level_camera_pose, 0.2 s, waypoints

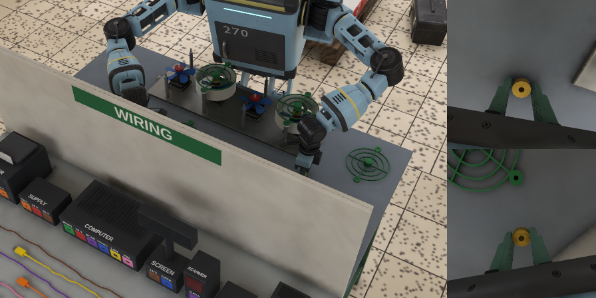R -264 1379 1315, 0 100 0, 39 0 -92, 25. L 287 1429 1234, 0 100 0, 40 0 92, 32. Base. Camera 1445, 1 73 69, 100 -1 0
R434845579500600500539500408025 L572857558500600500540500592032 B500500500

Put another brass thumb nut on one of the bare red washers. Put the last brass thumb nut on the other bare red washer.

R434845579500600500539500408017 L572857558500600500540500592017
